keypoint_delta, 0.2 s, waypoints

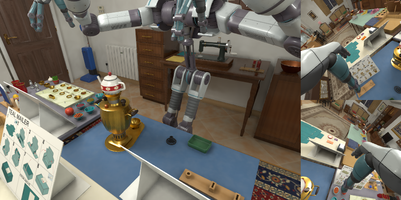R -421 80 849, 1 100 0, -71 0 -70, 119, tips 21 -14 152, 30 130 154, 6 130 155. L 123 89 583, 1 100 1, 72 -1 70, 119, tips 21 14 152, 30 -130 154, 6 -130 154. Base. Camera 662, -2 49 87, 100 4 0

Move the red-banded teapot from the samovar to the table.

R506496506496503496496497497i500500500 L505498505498501498498498498 B413495552
